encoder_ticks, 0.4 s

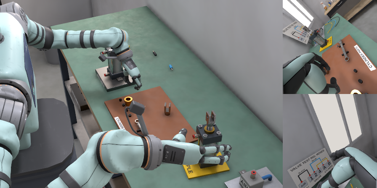R joints -26 77 43 129 70 -52 124, 411 -418 491, 72 57 -39, 63 -77 4, 81, tips 13 -10 103, 18 89 104, 3 90 105. L joints 13 48 -18 100 95 -79 -19, 409 265 123, 0 0 -100, -48 87 0, 13, tips 14 -21 90, 14 -58 92, 6 -36 62. Torso joints 426. Base. Camera 161 -938 1066, 18 76 -62, 97 -25 -3
1754,2927,2533,3520,2842,1457,3459,81,13,-10,103,18,89,104,3,90,105,2199,2589,1842,3189,3131,1154,1834,13,14,-21,90,14,-58,92,6,-36,62,426,0,0,2048

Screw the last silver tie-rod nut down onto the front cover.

1754,2927,2533,3520,2842,1458,3458,81,13,-10,103,18,89,104,3,90,105,2307,2466,1726,3081,3111,1133,1740,13,14,-21,90,14,-58,92,6,-36,62,426,0,0,2048
